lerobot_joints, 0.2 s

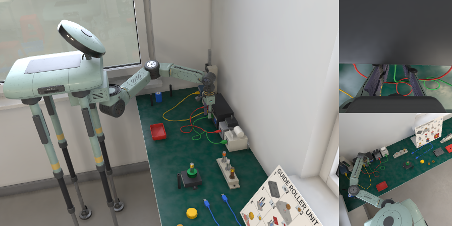R joints -45 104 97 83 -105 -85 -38, 807 36 64, 0 0 -100, 2 -100 0, 34. Torso joints 611. Base. Camera 322 -1508 1175, 12 82 -56, 98 -19 -6
{"j1.pos": -45.2, "j2.pos": 103.9, "j3.pos": 96.7, "j4.pos": 83.2, "j5.pos": -104.6, "j6.pos": -85.1, "j7.pos": -38.0, "grip.pos": 28, "t1.pos": 610.9, "forward.pos": 0.0, "left.pos": 0.0, "turn_left.pos": 0.0}

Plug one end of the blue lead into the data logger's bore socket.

{"j1.pos": -45.8, "j2.pos": 106.2, "j3.pos": 93.9, "j4.pos": 83.2, "j5.pos": -106.6, "j6.pos": -88.0, "j7.pos": -37.9, "grip.pos": 28, "t1.pos": 611.6, "forward.pos": 0.1, "left.pos": 0.0, "turn_left.pos": 0.0}
